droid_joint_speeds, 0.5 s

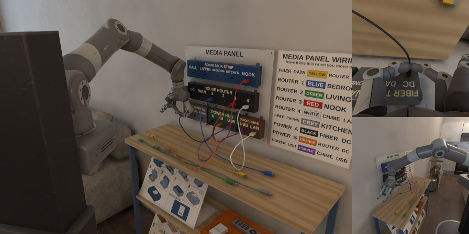R joints -7 66 -37 64 -122 -59 102, 798 -161 109, 19 -5 -98, 50 87 5, 0, tips 0 -13 158, 30 125 157, 0 9 160, -30 126 155. Torso joints 807. Base. Camera -561 -465 582, 92 23 -33, 23 -97 -3

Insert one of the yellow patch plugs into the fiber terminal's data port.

[-0.02, -0.02, 0.00, 0.06, 0.00, 0.03, -0.03, 0.87, 0.000, -0.007, 0.001, 0.000, -0.002, 0.004, 0.000, 0.004, 0.000, 0.000, 0.000, 0.000, 0.000, 0.001, 0.000, -0.002]
